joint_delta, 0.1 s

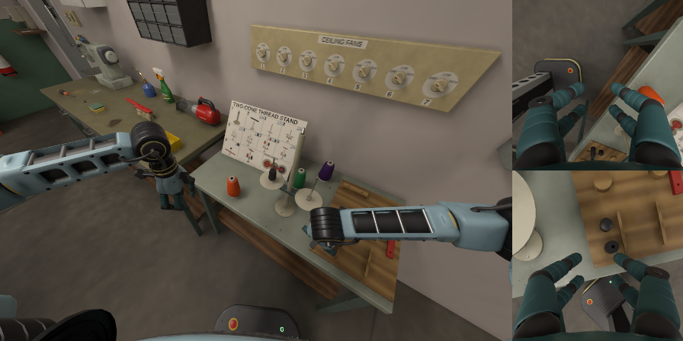R joints 80 47 -112 129 -131 87 43, 372 -192 104, 26 -25 -93, -68 -73 1, 42, tips 19 -29 131, 19 29 131, -19 29 131, -19 -29 131. L joints 92 68 -95 122 -91 88 54, 402 251 228, 0 0 -100, 100 0 0, 34, tips 19 25 131, 19 -25 131, -19 -25 131, -19 25 131. Torso joints 700. Base. Camera 133 7 672, 68 5 -73, 8 -100 0

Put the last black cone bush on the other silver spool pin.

R477567464502442457490501t500499500i500500500m500500500r500501500 L500499500499500500500501i500500500m500500500r500500500 B500500500
